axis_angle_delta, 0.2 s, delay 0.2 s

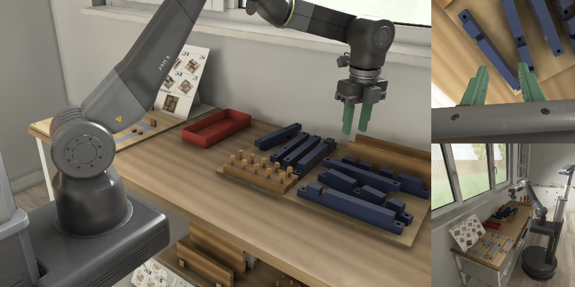R 582 -358 224, -1 0 -100, 88 -48 -1, 38. Base. Camera -300 -645 609, 69 57 -44, 64 -77 0

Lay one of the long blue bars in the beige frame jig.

position: 2.8 -3.7 -4.4; rotation: 0.00 -0.05 1.00 14.1
base: 0.0 0.0 0.0
